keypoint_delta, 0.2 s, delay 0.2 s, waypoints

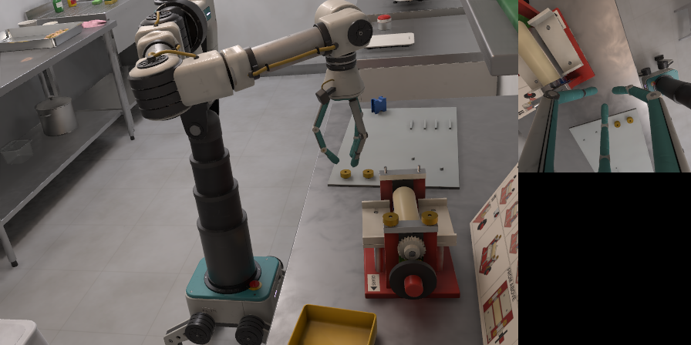R 115 556 1087, 0 100 0, -42 -1 91, 34, tips 0 -23 199, 20 12 199, -20 12 200. Base. Camera 727, -6 46 89, 99 13 0

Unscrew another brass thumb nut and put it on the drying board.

R524475392458500502542501495t500501500i499499500m501500500 B500501500
